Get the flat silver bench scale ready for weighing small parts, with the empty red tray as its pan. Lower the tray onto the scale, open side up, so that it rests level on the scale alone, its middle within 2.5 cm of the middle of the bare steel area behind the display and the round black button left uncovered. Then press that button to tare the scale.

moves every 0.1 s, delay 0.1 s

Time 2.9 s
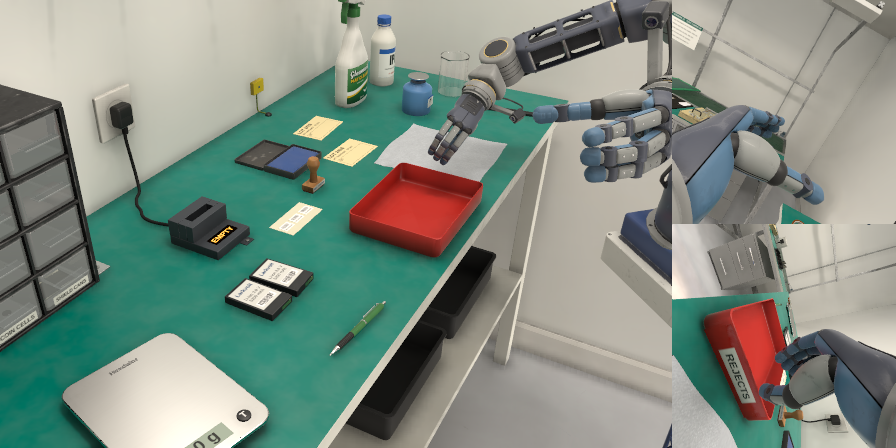C533 R553648543450586488471471409031t513518604i518561605m503562605r490562602e650580548 L549560382401508487489519598080t513510603i518411604m503411605r489410602e649508398

hold
R501508499t500504500i500497500m500496500r500496500
R501517499t500505500i500495500m500495500r500494500e495506502
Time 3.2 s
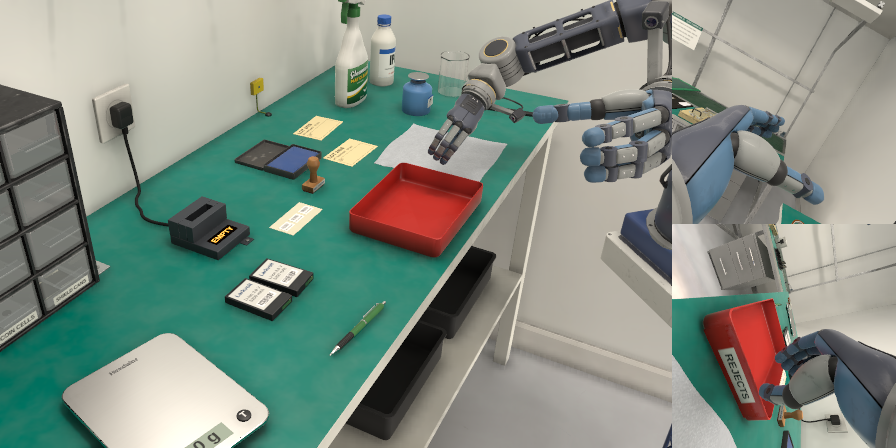C533 R553647543450586488471471409031t513518604i518561605m503562605r490562602e650580548 L549560382401508487489519598080t513510603i518411604m503411605r489410602e649508398

R500523499t500505500m500495500e490507503
R500523499t500504500i500495500m500495500r500494500e493510503
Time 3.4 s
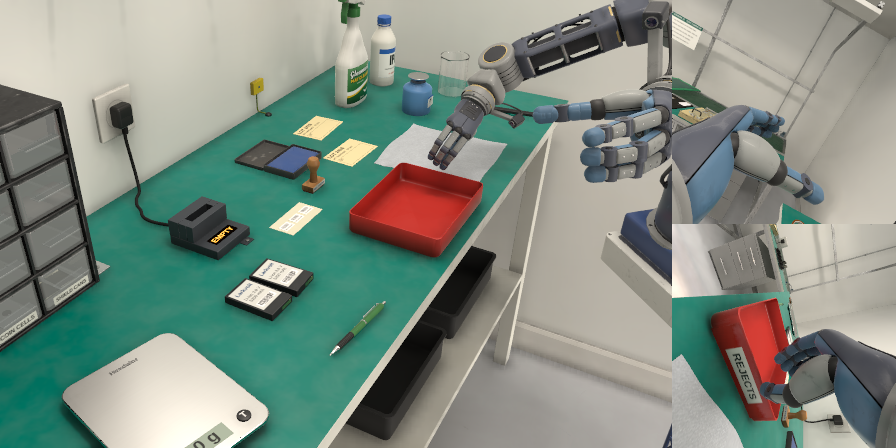C533 R553651542450586488471471409026t513520604i518559605m503558605r490559602e649582549 L549560382401508487489519598080t513510603i518411604m503411605r489410602e649508398

R501519499t500504500i500495500m500495500r500494500e497510502
R501513500t500504500i500495500m500495500r500494500
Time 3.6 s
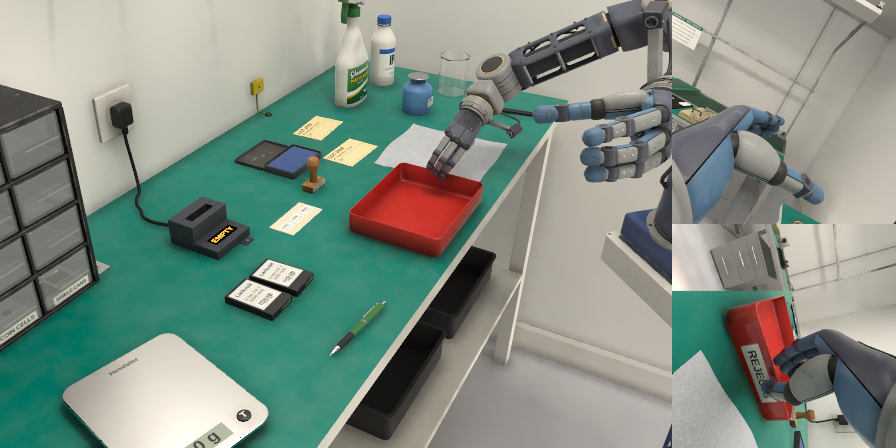C533 R553657542450586488471471409020t513523604i518556605m503556605r490556602e647584550 L549560382401508487489519598080t513510603i518411604m503411605r489410602e649508398

R501506500t500504500i500495500m500495500r500494500
Rt500504500i500495500m500495500r500494500
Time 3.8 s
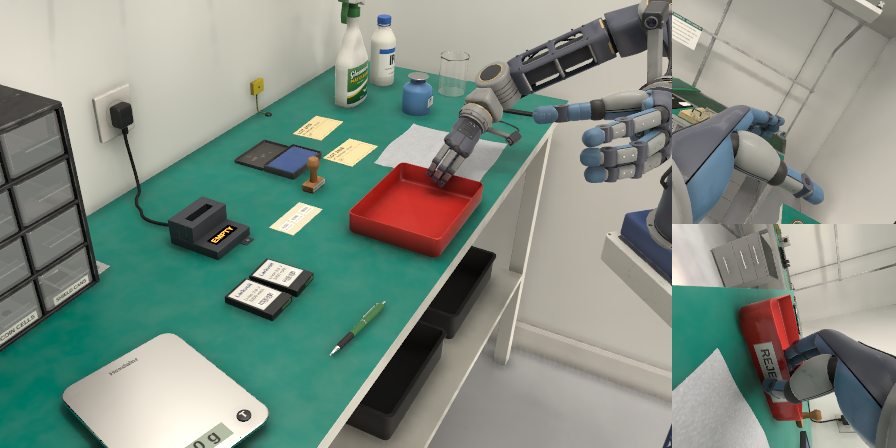C533 R553660542450586488471471409015t513525604i518553605m503552605r490552602e647586550 L549560382401508487489519598080t513510603i518411604m503411605r489410602e649508398

Rt500504500i500495500m500495500r500494500
Rt500505500i500495500m500495500r500494500
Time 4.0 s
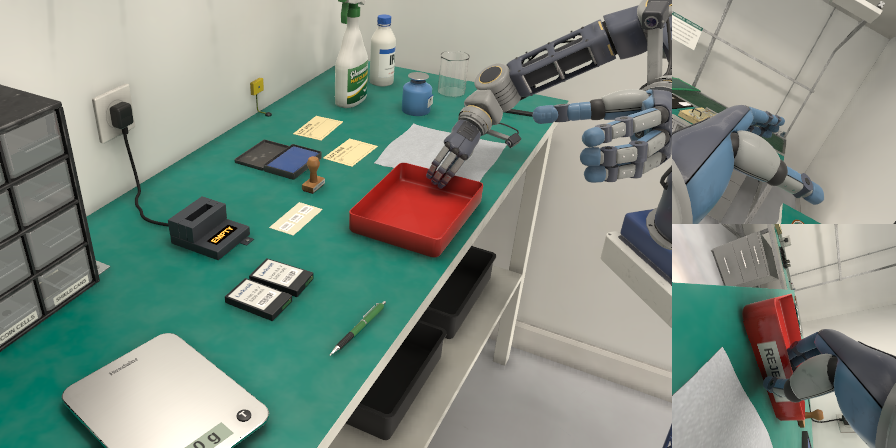C533 R553660542450586488471471409009t513528605i518550605m503549605r489548603e647586550 L549560382401508487489519598080t513510603i518411604m503411605r489410602e649508398

Rt500505500i500494500m500494500
Rt500505500i500495500r500499499
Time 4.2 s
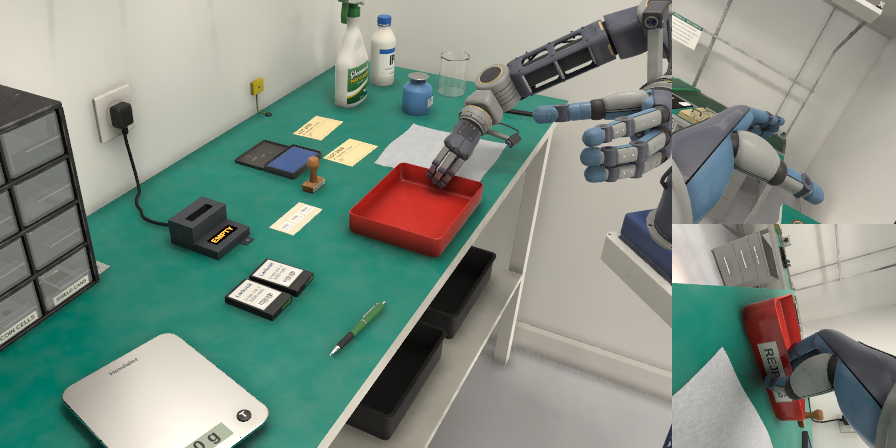C533 R553660542450586488471471409004t513530605i518547606m503546606r489545603e647586550 L549560382401508487489519598080t513510603i518411604m503411605r489410602e649508398

Rt500503499i500497499m500499499r500497499
Rt501510496i499494497m500500499
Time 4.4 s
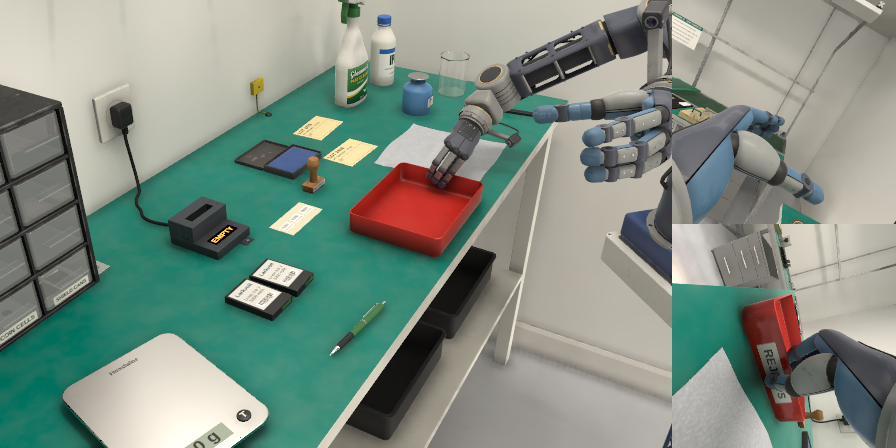C533 R553660542450586488471471409002t513530605i518546607m503543606r489544603e647586550 L549560382401508487489519598080t513510603i518411604m503411605r489410602e649508398

R501498500t502517493i499491495m500497497r501498499
R501488500t502519492i499493496r501497499
